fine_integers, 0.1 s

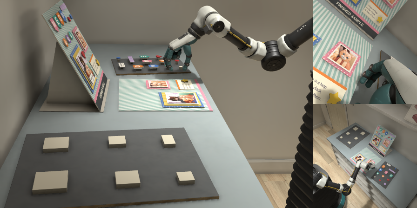R 543 -414 52, 1 0 -100, 98 -17 1, 38, tips 15 20 124, 24 73 125, 6 73 125, -10 41 66, -22 39 59. Base. Camera 1007 960 506, -25 -89 -39, -97 25 4
54345,-41404,5184,24011,20131,115,3762,1495,2035,12444,2394,7292,12500,638,7302,12533,-956,4053,6624,-2154,3868,5924,0,0,0

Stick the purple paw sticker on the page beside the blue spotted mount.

53198,-46440,5872,23759,20454,124,3804,1452,1933,12438,2391,7306,12495,634,7316,12530,-956,4052,6630,-2112,3893,5848,-12,7,0
